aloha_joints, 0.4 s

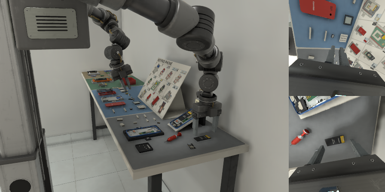R joints 71 -3 -113 45 -61 1 -132, 573 -74 38, 0 -1 -100, 100 8 0, 83. L joints 72 59 -118 136 -58 -56 71, 338 348 133, 34 5 -94, 94 6 34, 15. Torso joints 936. Base. Camera 106 -773 430, 27 92 -29, 96 -28 0
[1.263, 1.021, -2.056, 2.382, -1.017, -0.985, 1.241, 0.14, 1.236, -0.054, -1.977, 0.784, -1.071, 0.020, -2.308, 0.75, 0.936, 0.000, 0.000, 0.000]

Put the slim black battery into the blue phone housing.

[1.262, 1.023, -2.055, 2.381, -1.015, -0.984, 1.237, 0.14, 1.213, -0.072, -1.993, 0.753, -1.051, 0.022, -2.321, 0.75, 0.936, 0.000, 0.000, 0.000]
